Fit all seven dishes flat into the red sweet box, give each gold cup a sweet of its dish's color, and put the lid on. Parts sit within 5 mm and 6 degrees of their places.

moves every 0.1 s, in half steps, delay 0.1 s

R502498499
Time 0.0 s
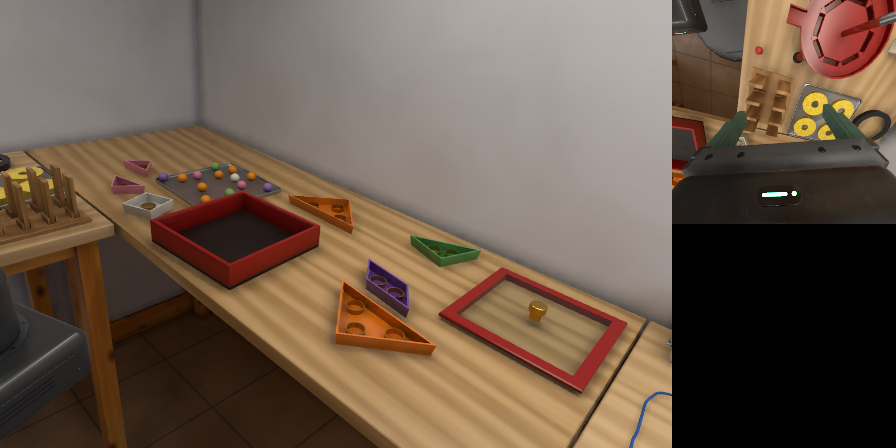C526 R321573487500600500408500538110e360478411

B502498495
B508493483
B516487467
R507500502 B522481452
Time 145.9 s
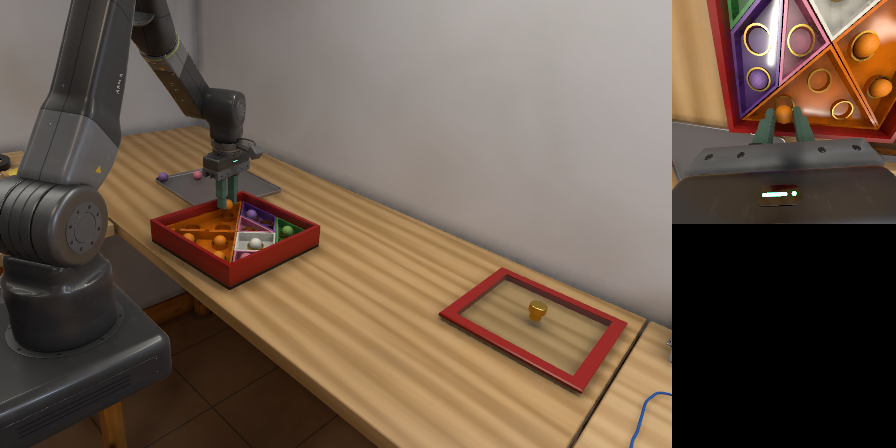C526 R449623514500600500452500412026e421492462

R499524497
R499516497500500500505
hold
hold
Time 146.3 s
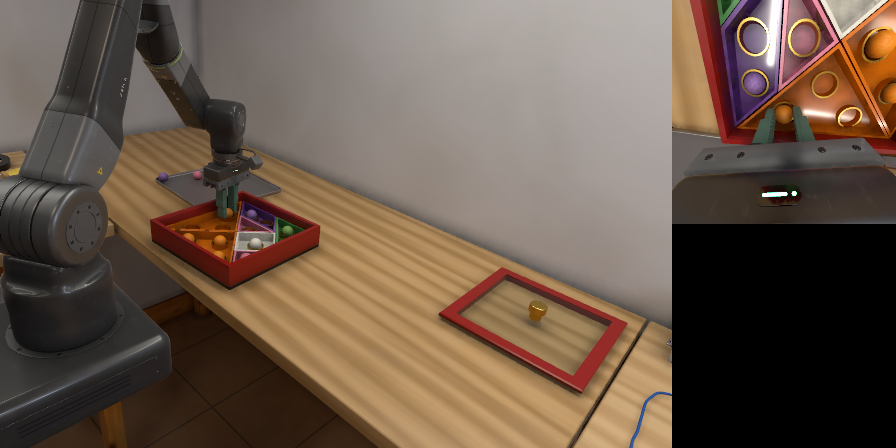C526 R449628514500600500452500412026e422495466

hold
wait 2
R499488497
R500472500
R497450508
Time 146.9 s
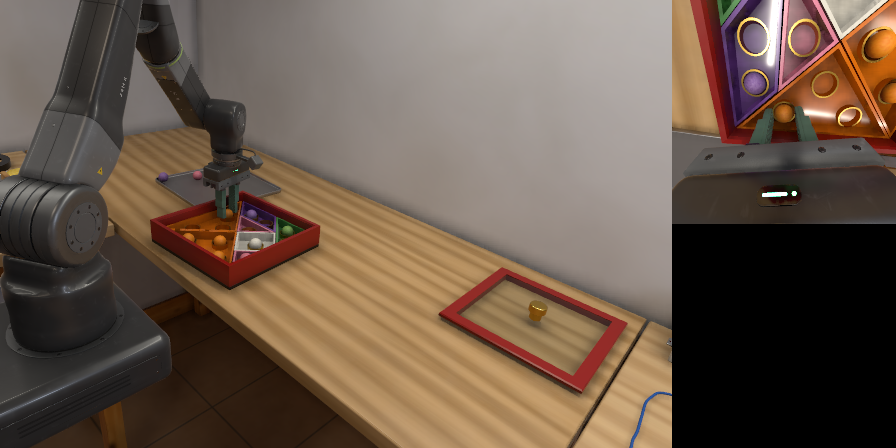C526 R449627514500600500452500412031e422495466

R492436521500504500507
R480444556500510500500
R469462592500514500500
R465484610500518500500
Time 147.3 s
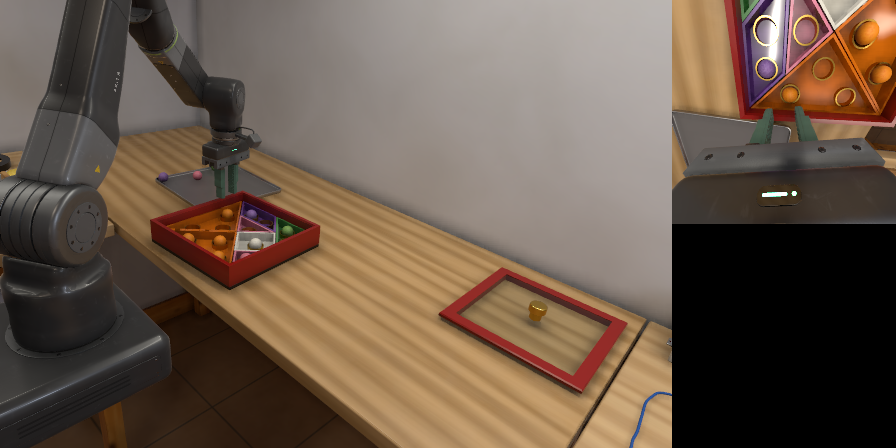C526 R447616521500600500449500414037e419492462

R464494614500522500500
R463498613500522500500
R463500613502522501500
R464500612502522501500
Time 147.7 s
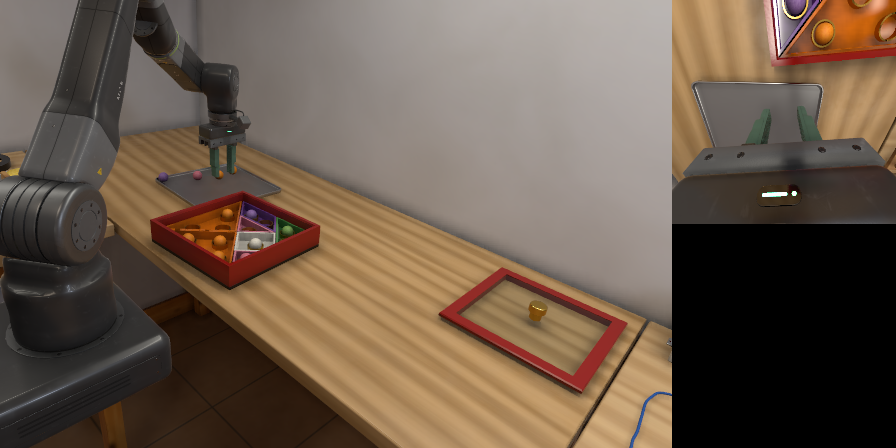C526 R439614546500600499436500423038e415501475

R465500610502522501500
R465506606503518499500
R469516596501514498500
R477530571500510500500
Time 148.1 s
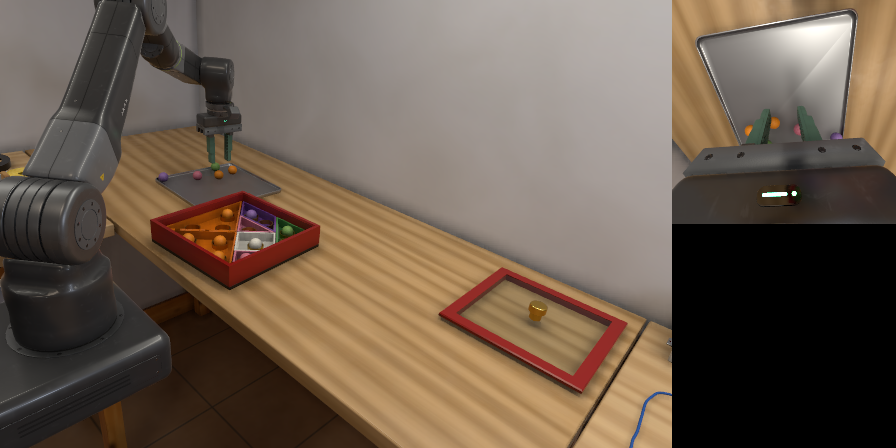C526 R432614571500600500425500434038e412516490

R486540545
R495534520
R497522505
R498508499
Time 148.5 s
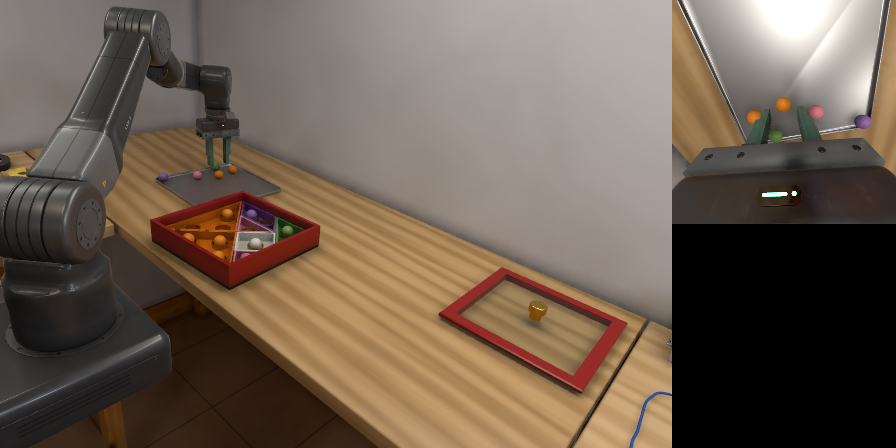C526 R428622583500600499422500438038e410530499

R499502497
hold
hold
hold
hold
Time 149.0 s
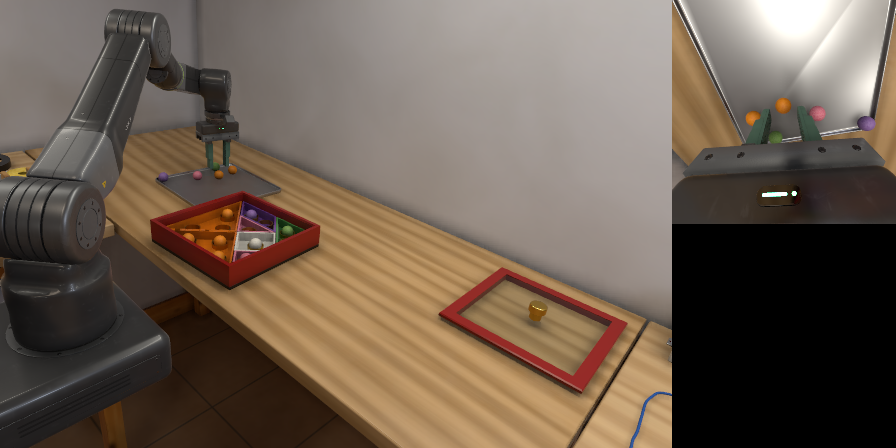C526 R428624583500600500422500438038e410530499

hold
R502506497
R502514497
R502522497
R501526498
R501522498
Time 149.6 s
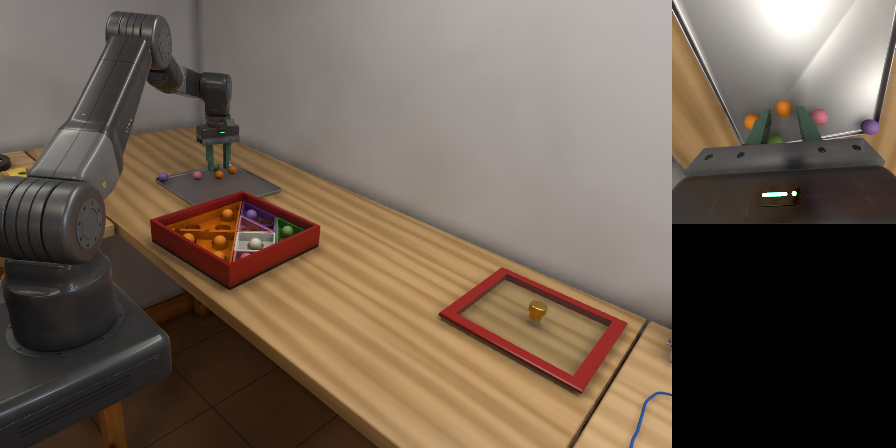C526 R429627583500600500422500438038e410532500

R499514497
R500506496
hold
hold
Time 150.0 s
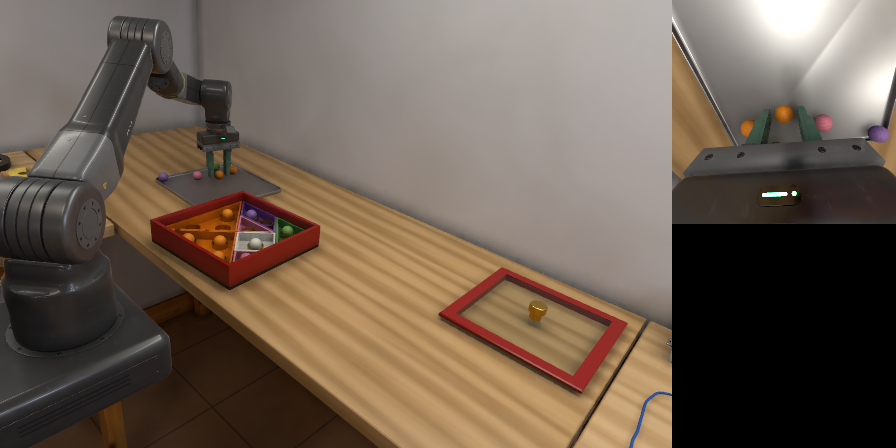C526 R429631583500600500422500438038e410533501

R499498497502500501486
hold
hold
hold
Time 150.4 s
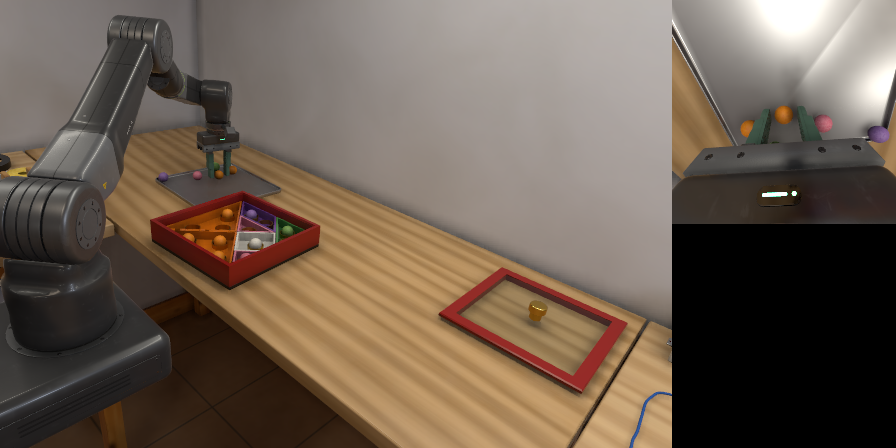C526 R429631583500600500422500438038e410533501

hold
hold
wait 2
R501484498
R501468498
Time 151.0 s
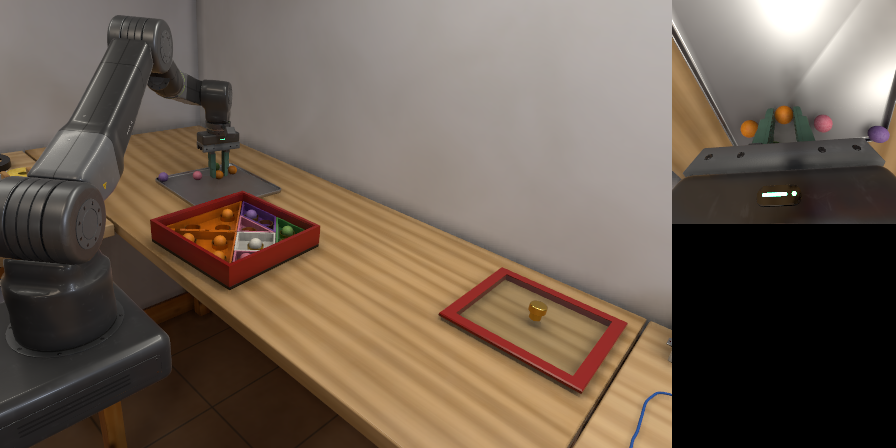C526 R429631583500600500422500438026e410533501

R500444496
R500426486500502500500
R502424452501504498500
R506436414500506500500
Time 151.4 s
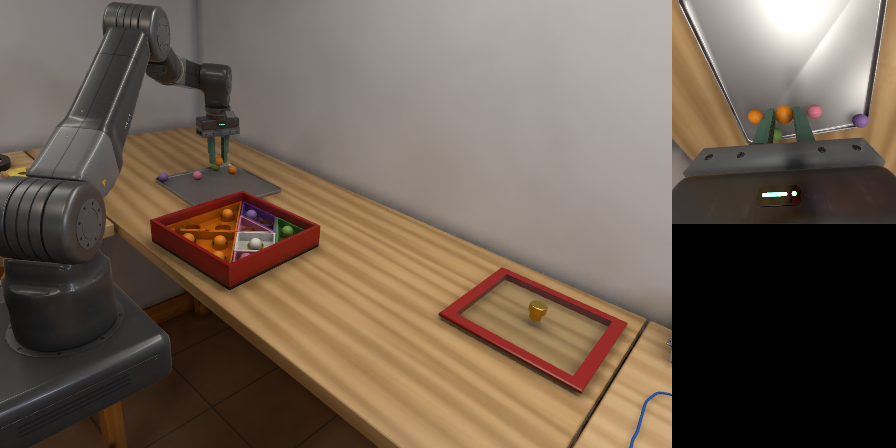C526 R429618581500600501421500438026e410527497

R508458388500508500500
R509482376498510499500
R508496373498510499500
R509498371500510500500
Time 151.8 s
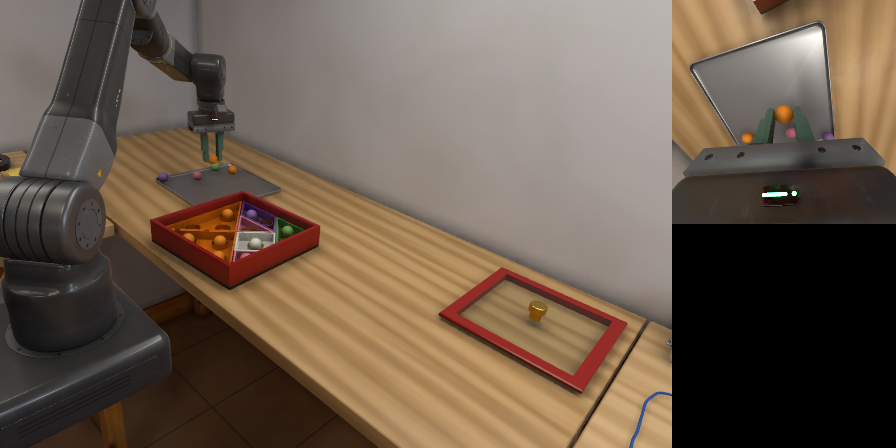C526 R430611557501600501417501444026e411506481

R509498371500510500500
R509498371497510501500
R509498371497510501500
R510498374498510499500
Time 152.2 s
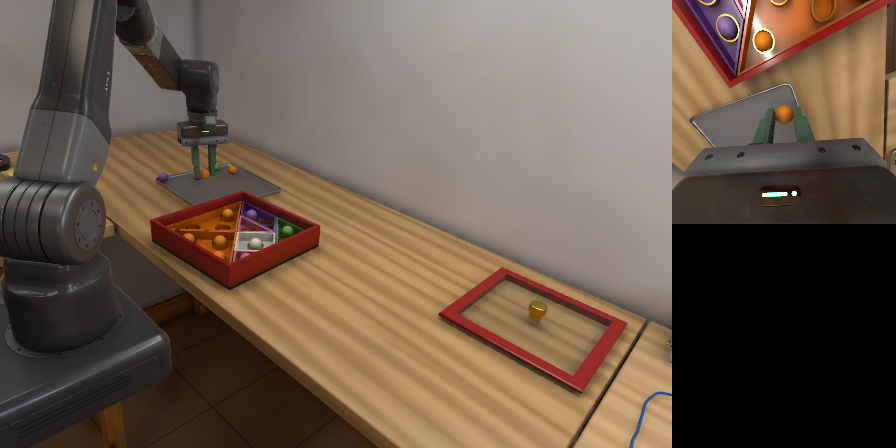C526 R431611529500600500413500450026e411492464

R509500379500510500500
R508502385500508500500
R508508404
R505514428498502499500
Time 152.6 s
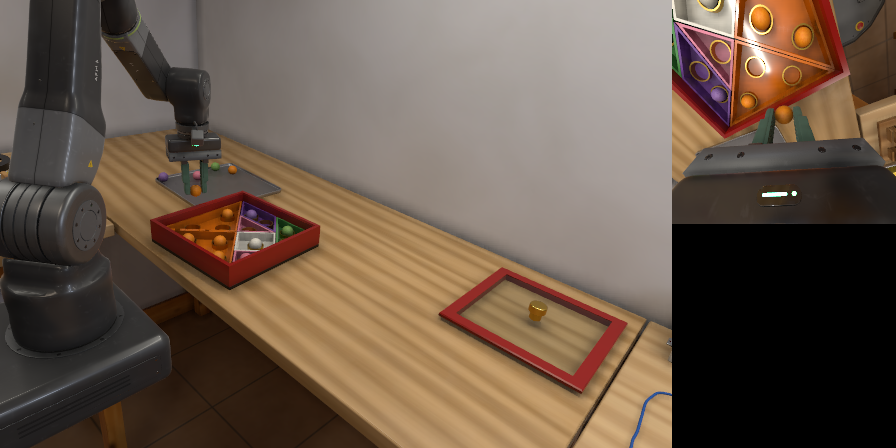C526 R433612503501600501410501456026e411483447

R503518457
R502518478
R501510491
hold
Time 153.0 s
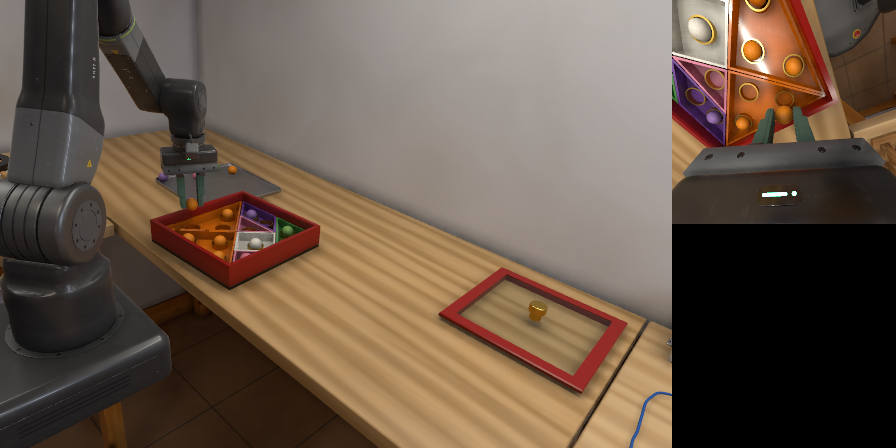C526 R433615495501600500410501456026e412482444

hold
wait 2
R502500501
hold
hold
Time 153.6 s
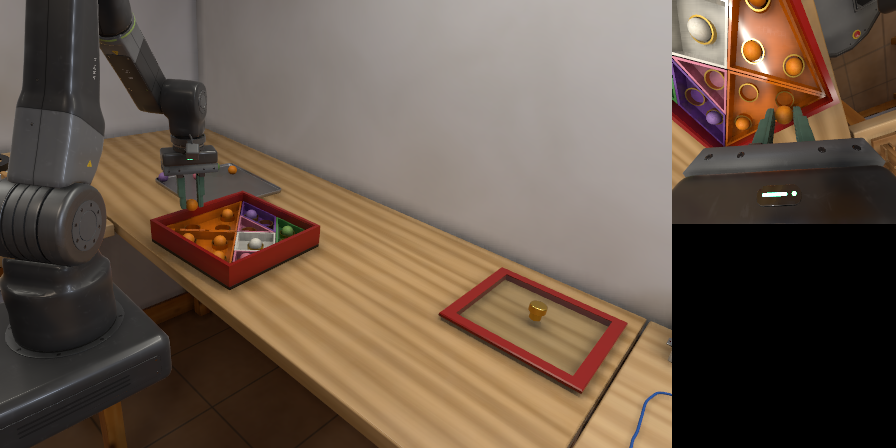C526 R433615495501600500410501456026e412482444

R499500497
hold
hold
R501508498
R499520497
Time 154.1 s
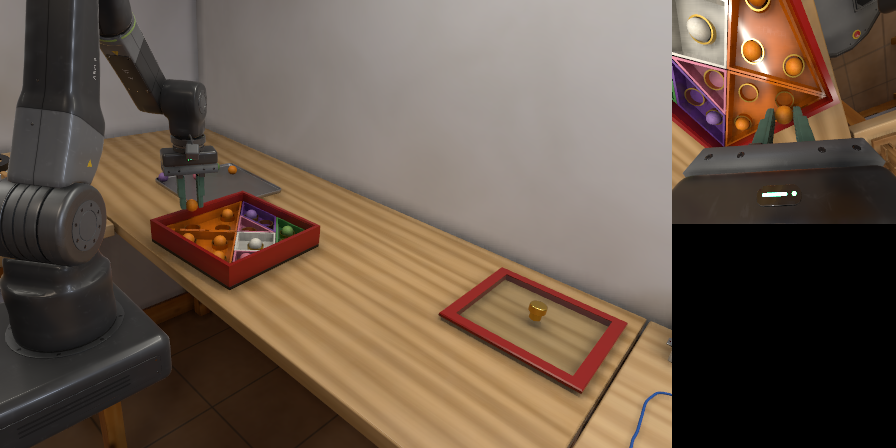C526 R433616495501600500410501456026e412482445

R499532497499500502500
R499540497
R499540497
R499532497
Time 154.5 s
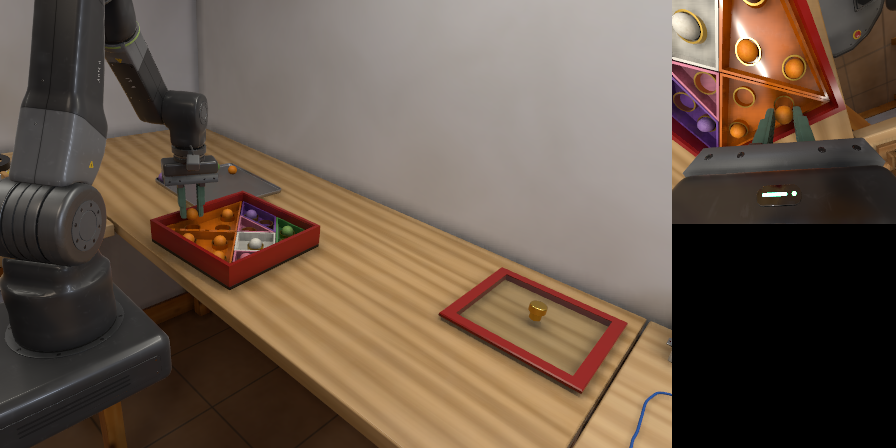C526 R433622495500600499410500456026e412485451

R499524497
R501516498502498501505
R501508498
R501502498500500500500
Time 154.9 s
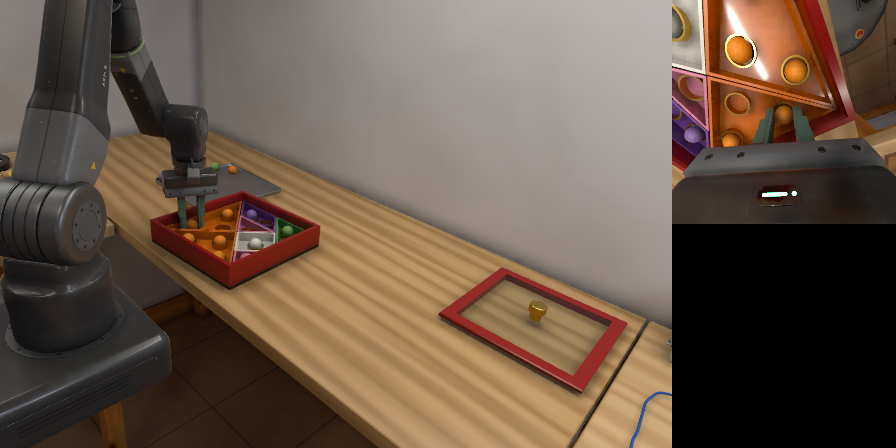C526 R433628495500600500410500456026e413488456

R499500497
hold
hold
R501488498
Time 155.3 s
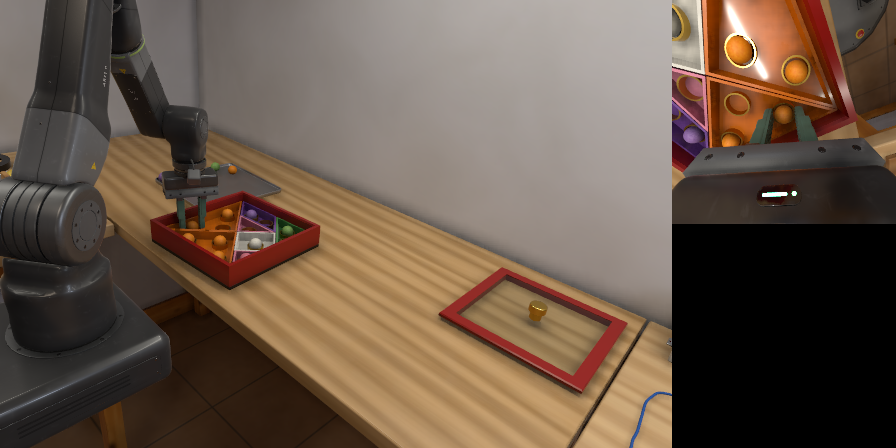C526 R433628495500600500410500456031e413488456

R500472500
R497450508
R494434522500500500504
R485444559
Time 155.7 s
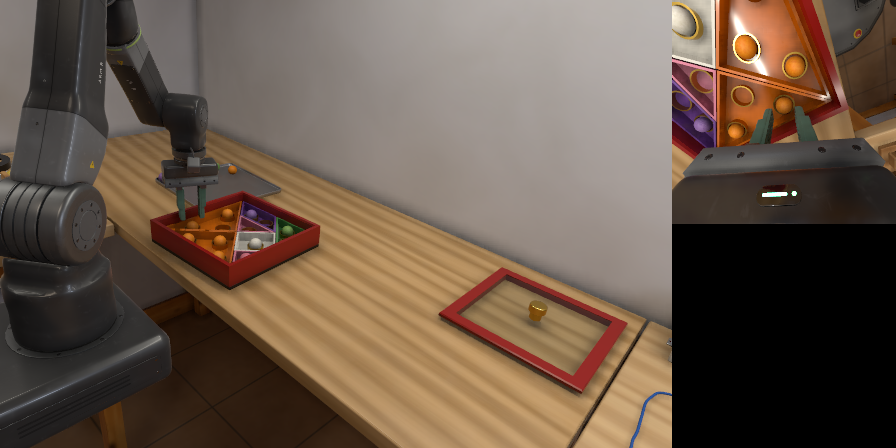C526 R433621496500600500410500456031e412485451

R476464596
R472482617
R471494619
R471500619
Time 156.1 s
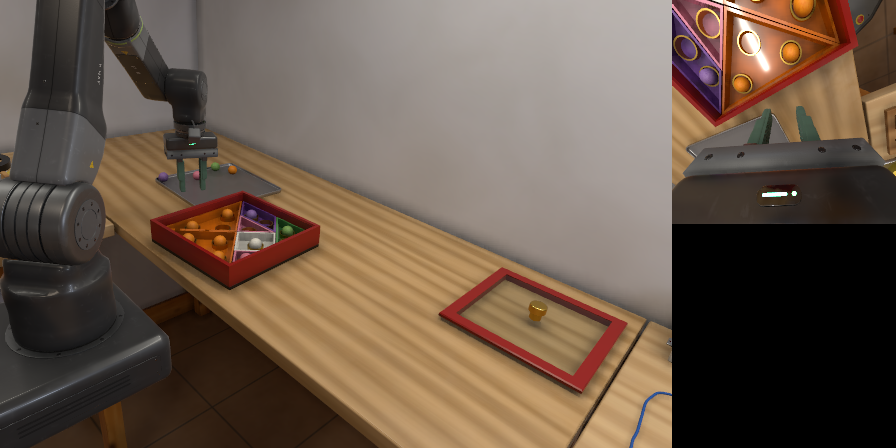C526 R428614518500600499410500456035e410487455

R472500617
R471500616
R471498616
R472498617
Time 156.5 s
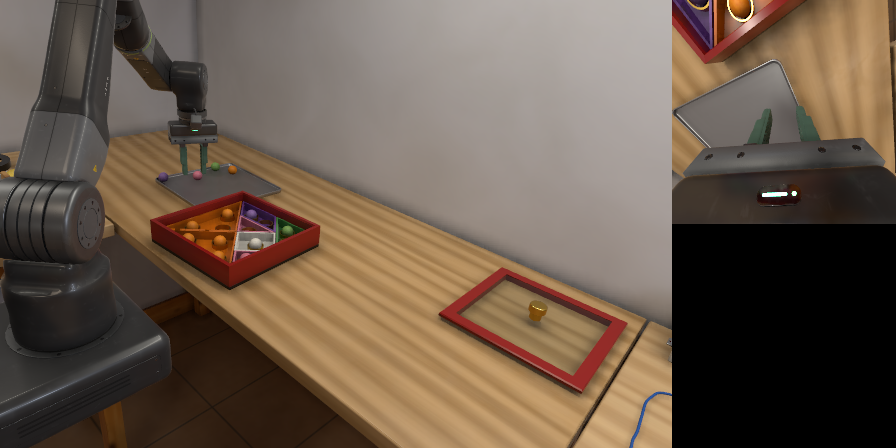C526 R422614544500600499410500456035e407497471

R471500616
R472508610
R476516600
R481530576
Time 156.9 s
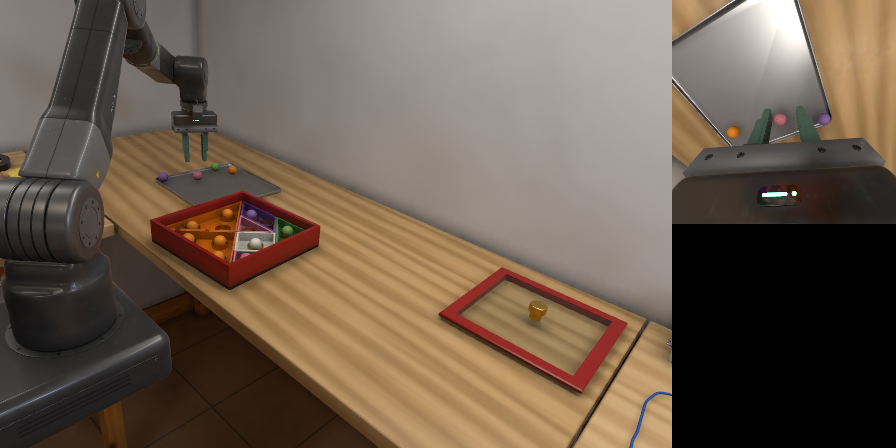C526 R416615570500600499410500456035e404512486

R488540549
R495534523
R499522506
R499510497
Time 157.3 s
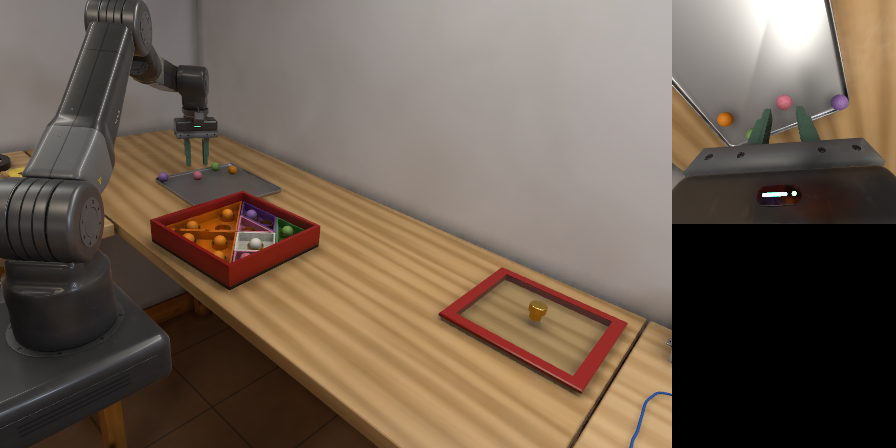C526 R414623580500600499410500456035e403525496

R499502497
hold
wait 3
R500496496
hold
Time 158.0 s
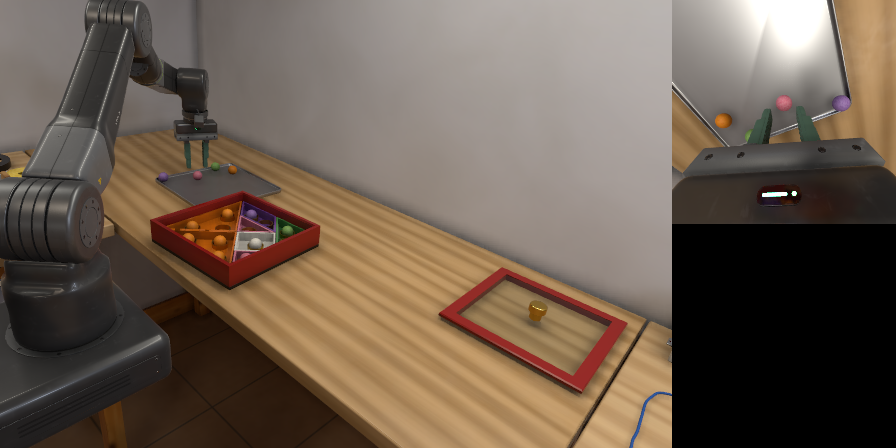C526 R414624580500600500410500456035e403526496

hold
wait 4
R499504497
R499514497
R498522499
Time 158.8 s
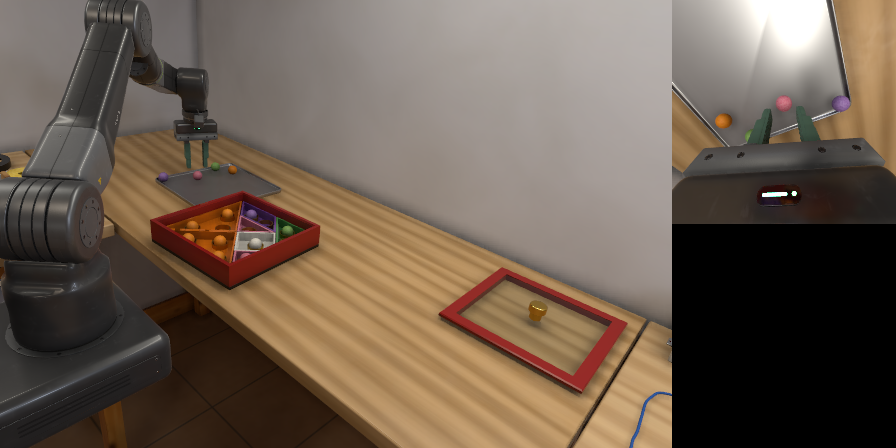C526 R414624579500600500410500456035e403526496

R499526497
R499522497
R501514498503500499500
R501506498
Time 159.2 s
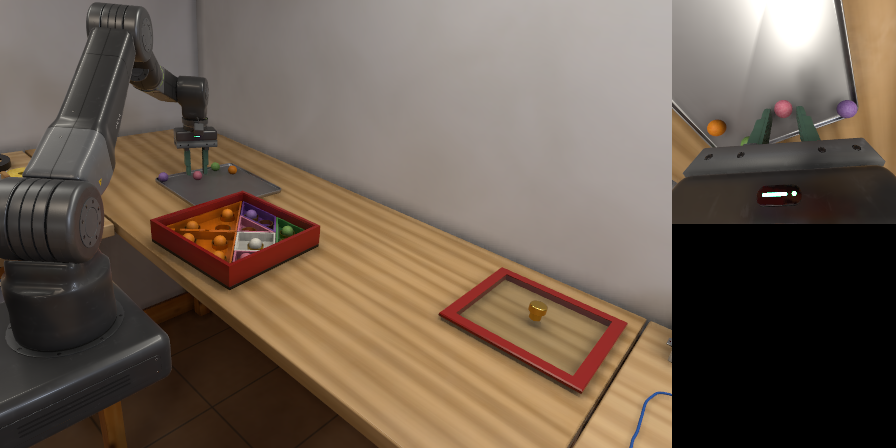C526 R414630580500600500410500456035e402528498

hold
hold
R499498497500500500497
R499498497500500500496
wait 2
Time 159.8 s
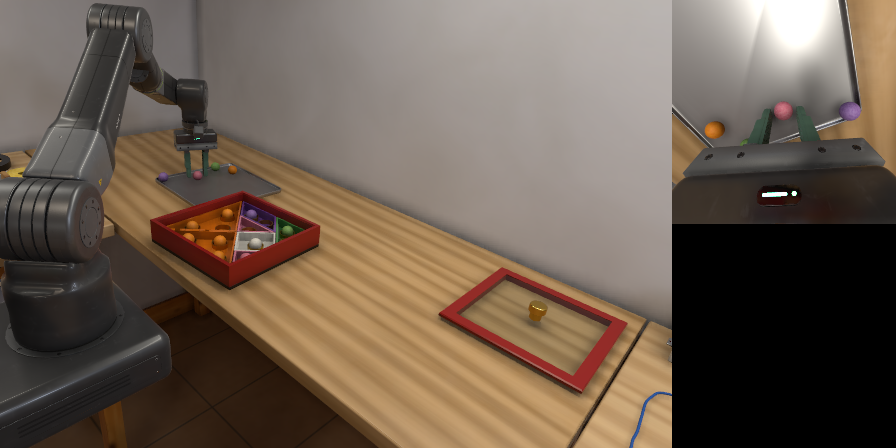C526 R414631580500600500410501456035e402528498

R501496498500500500497
hold
R499498497500500500497
hold
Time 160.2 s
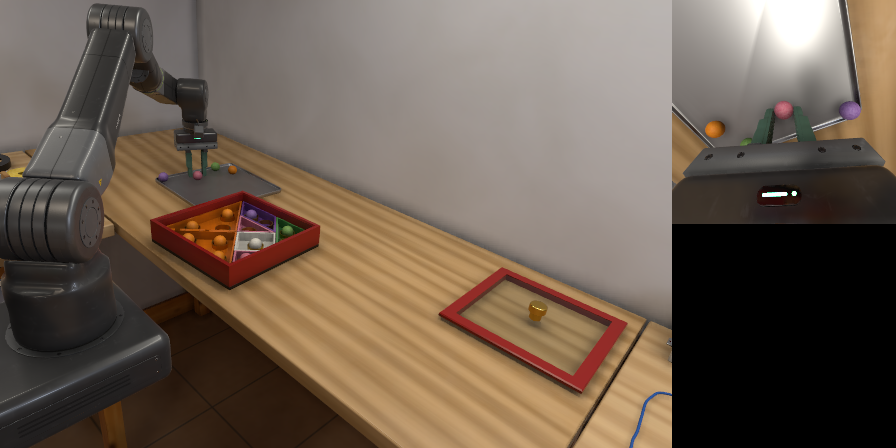C526 R414631580500600500410501456028e402528498

hold
R502498497500500500497
hold
hold
R499498497
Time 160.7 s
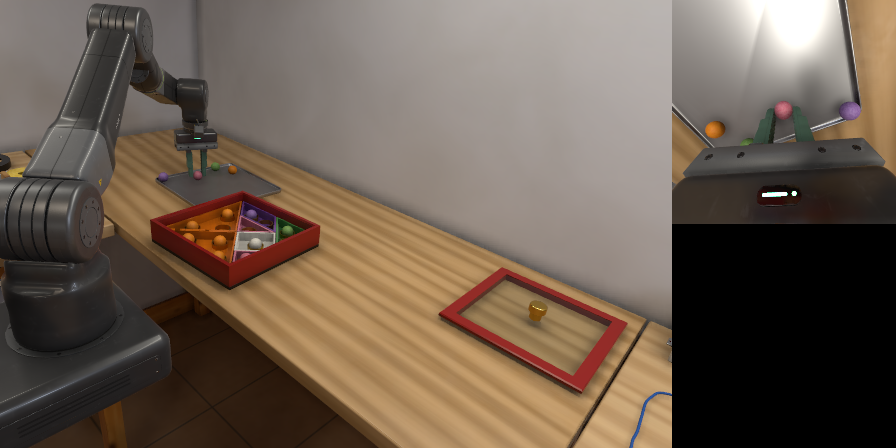C526 R414631580500600500410500456025e402528498

R499496497
R499484497
R499466497
R503440492
R511420483500504500500
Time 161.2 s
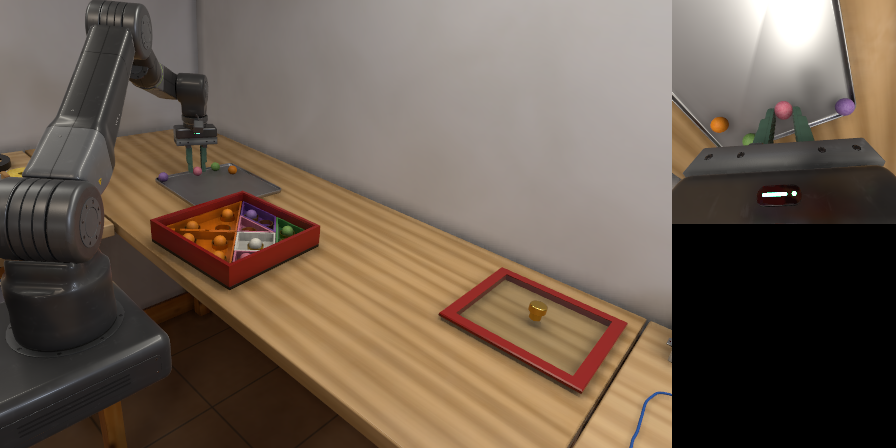C526 R414626579500600500410500456025e402527497

R533422450500518500500
R554442416500530500500
R567466396500542500500
R573488390500550500500
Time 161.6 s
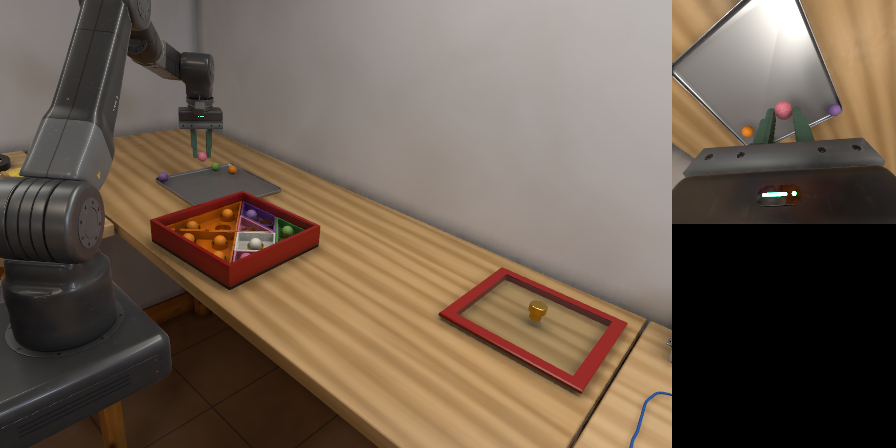C526 R422611566500600501404501471025e406512487

R574498388500554500500
R572498387499554502500
R572498387497554501500
R574498388498554499500
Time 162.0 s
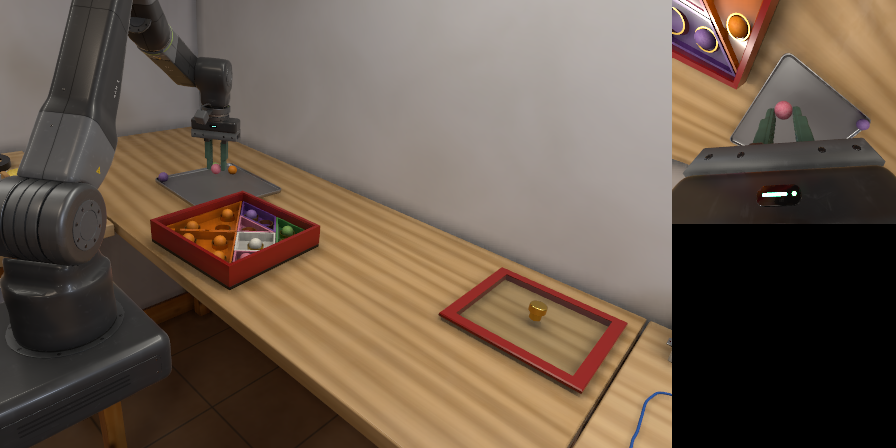C526 R438611542500600501401500512025e414498472

R574498388498554499500
R572498387500552500500
R570500391500546500500
R567500396498536499500
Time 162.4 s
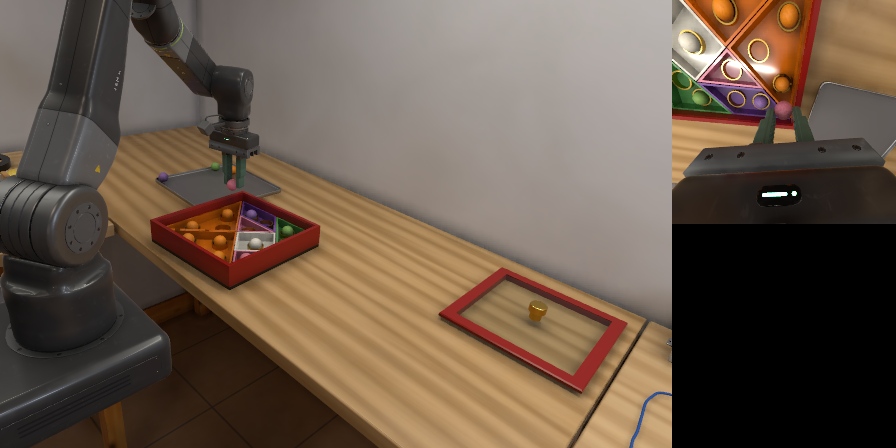C526 R454611517500600501413499550025e421490459

R556506413498522499500
R544514433498510499500
R528518459
R514518478
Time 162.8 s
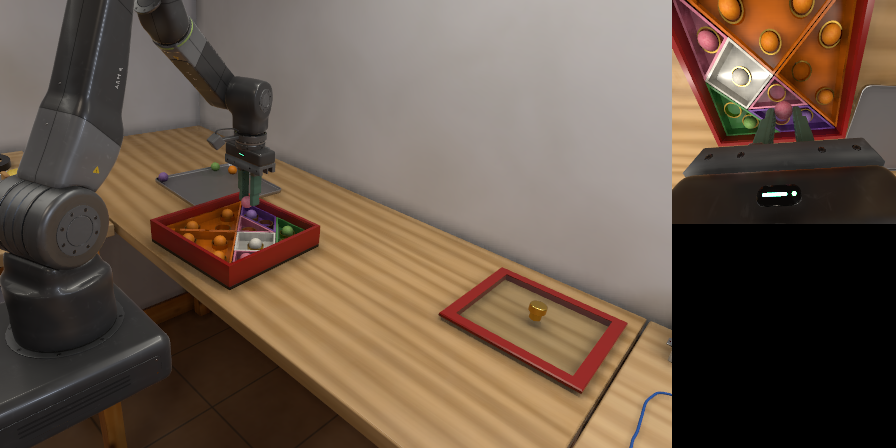C526 R465613500500600500422500562025e426486450

R504510493
hold
R499498497
hold
hold
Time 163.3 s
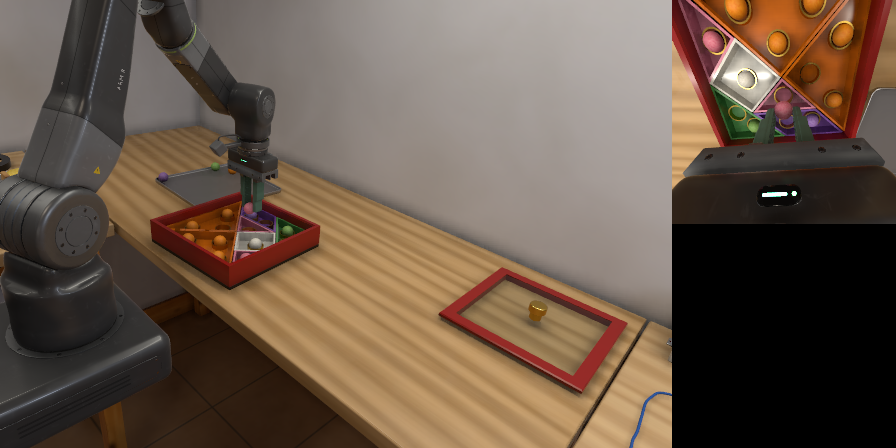C526 R466615498500600500422500562025e428487451

hold
R498500499
hold
R498500499
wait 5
R501508498500502500500
R501518498
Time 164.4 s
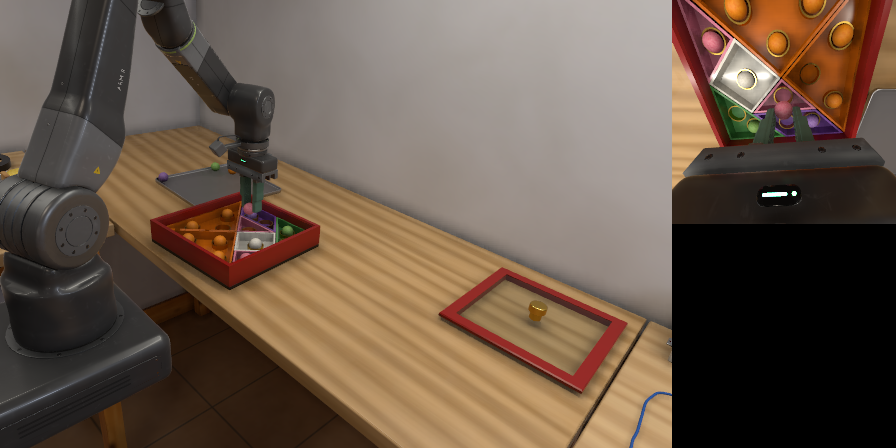C526 R466616498500600500422500562025e428487451

R501532498
R499540497503502499500
R499538497
R501530498
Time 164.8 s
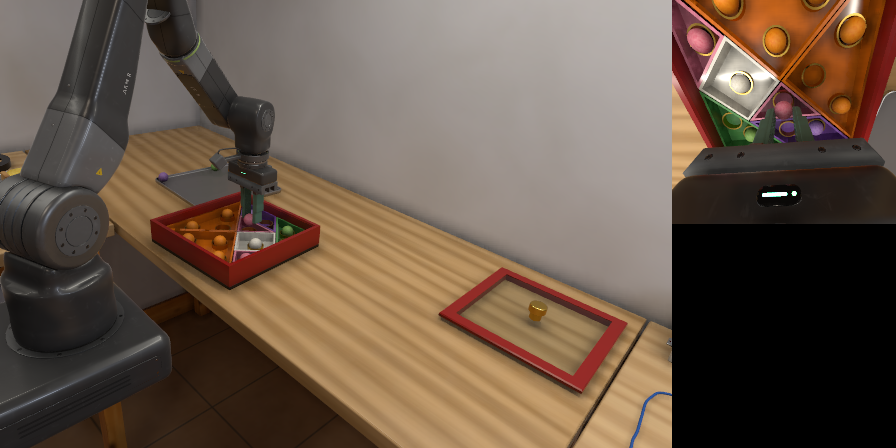C526 R466623498500600500423500563025e430490455

R501522498
R499516497500500500506
hold
hold
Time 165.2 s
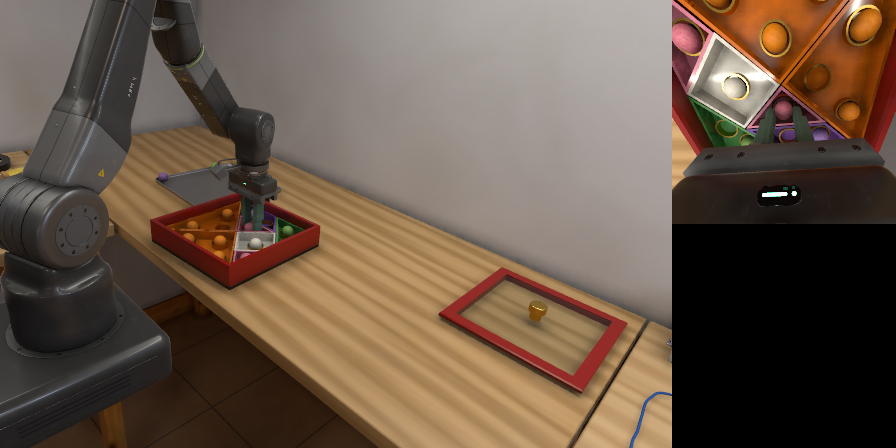C526 R466628498500600500423500563025e432492459

hold
R498500499
hold
hold
hold
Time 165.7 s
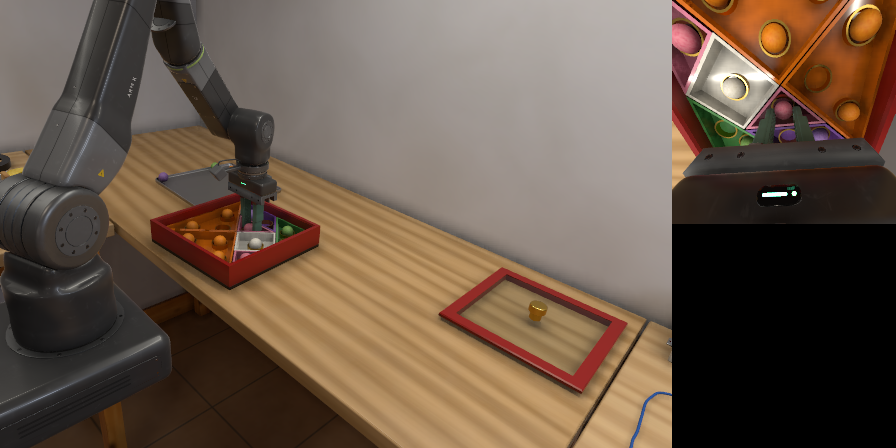C526 R466628498500600500423500563031e431493460

hold
hold
hold
R499486497
